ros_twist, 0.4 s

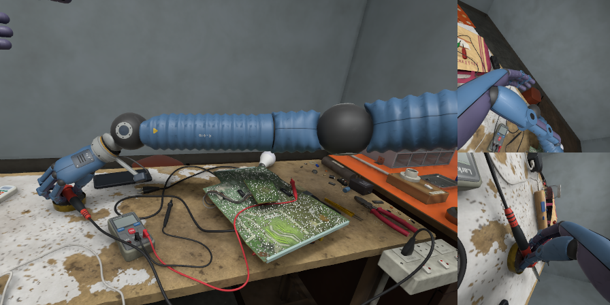R 1073 -51 784, 59 -7 -80, 19 98 5, 28, tips 14 18 145, 23 56 142, 6 64 142, -11 60 138. L 874 73 1173, 1 -100 -8, -97 -3 25, 116, tips 15 27 139, 23 -111 142, 6 -111 142, -11 -111 137. Camera 501 265 1152, 39 -84 -37, -89 -45 10

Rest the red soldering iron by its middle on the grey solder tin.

right_twist: {linear: {x: 0.000, y: 0.000, z: 0.000}, angular: {x: 0.00, y: 0.00, z: 0.00}}
right_gripper: {position: 0.048}
right_thumb: {thumb_x: 0.000, thumb_y: -0.026, thumb_z: -0.003}
right_index: {index_x: 0.000, index_y: 0.043, index_z: -0.003}
right_middle: {middle_x: 0.000, middle_y: 0.019, middle_z: 0.001}
right_ring: {ring_x: 0.000, ring_y: 0.027, ring_z: 0.000}
left_twist: {linear: {x: 0.000, y: 0.000, z: 0.000}, angular: {x: 0.00, y: 0.00, z: 0.00}}
left_gripper: {position: 0.116}
left_thumb: {thumb_x: 0.000, thumb_y: 0.000, thumb_z: 0.000}
left_index: {index_x: 0.000, index_y: 0.000, index_z: 0.000}
left_middle: {middle_x: 0.000, middle_y: 0.000, middle_z: 0.000}
left_ring: {ring_x: 0.000, ring_y: 0.000, ring_z: 0.000}
